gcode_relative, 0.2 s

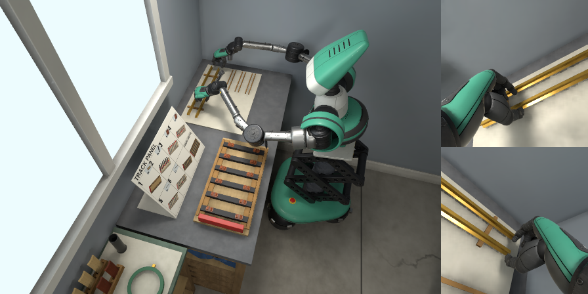R 783 -279 862, 11 -10 -99, 99 9 10, 18, tips 15 24 124, 15 70 125, 7 44 74, -10 40 66, -21 39 59. L 755 36 860, 11 -21 -97, -99 -9 -9, 17, tips 15 -24 125, 15 -70 125, 6 -43 74, -10 -40 66, -21 -39 60. Base. Camera 183 1149 2046, 23 -56 -80, -93 -38 0

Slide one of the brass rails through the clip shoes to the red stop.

T1 G91 G1 X2.5 Y-1.6 Z-13.3 A0.1 B-0.3 C0.3 S18.4
T2 G91 G1 X0.5 Y-0.6 Z-13.0 A0.2 B-0.2 C0.1 S17.8
